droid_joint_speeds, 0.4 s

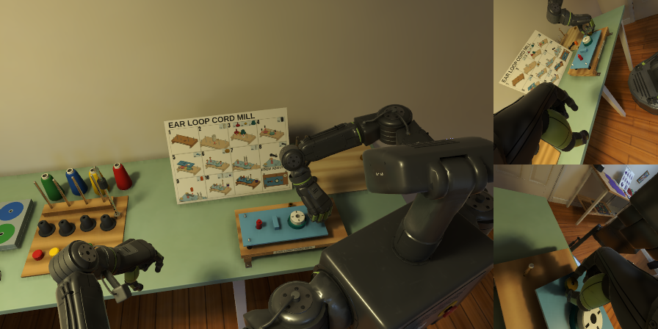R joints 91 20 -106 93 120 -96 -126, 351 -85 859, 0 0 -100, -96 -29 -1, 9, tips 15 30 124, 15 63 126, 6 44 73, -10 40 65, -21 39 59. L joints 75 99 -66 102 127 -81 -62, 331 432 996, -1 -1 -100, -40 92 0, 25, tips 15 -19 125, 15 -74 125, 7 -44 74, -10 -41 66, -21 -39 60. Torso joints 376. Base. Camera -144 405 1770, 63 -32 -71, -48 -88 -3

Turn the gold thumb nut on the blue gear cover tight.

[-0.04, 0.11, 0.04, 0.00, 0.08, 0.14, 0.29, 1.00, 0.001, 0.013, -0.004, 0.001, -0.010, -0.004, 0.000, 0.000, -0.006, 0.000, 0.000, -0.006, 0.001, 0.002, -0.006, 0.00, 0.00, 0.00, 0.00, 0.00, 0.00, 0.00, 0.74, 0.000, 0.000, 0.000, 0.000, 0.000, 0.000, 0.000, 0.000, 0.000, 0.000, 0.000, 0.000, 0.000, 0.000, 0.000, 0.000, 0.000, 0.000, 0.000]
